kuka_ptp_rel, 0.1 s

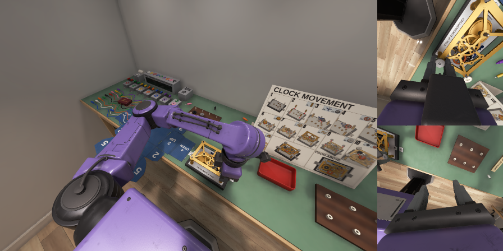R joints 151 57 70 108 74 143 -32, 371 -248 315, 0 0 -100, 46 -89 0, 62. L joints 85 28 105 124 -39 -130 -108, 339 33 88, 0 1 -100, 94 34 1, 23. Torso joints 669. Base. Head 32 46. Camera 119 41 535, 58 37 -72, 53 -85 0

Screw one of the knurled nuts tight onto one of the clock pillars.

R: PTP_REL {A1 -0.12, A2 0.09, A3 0.06, A4 0.16, A5 0.03, A6 -0.14, A7 0.18}
L: PTP_REL {A1 -2.66, A2 -0.95, A3 2.02, A4 -0.10, A5 1.19, A6 -4.01, A7 -9.31}
L: GRIP(0.0)
SET_torso({t1 0.9})
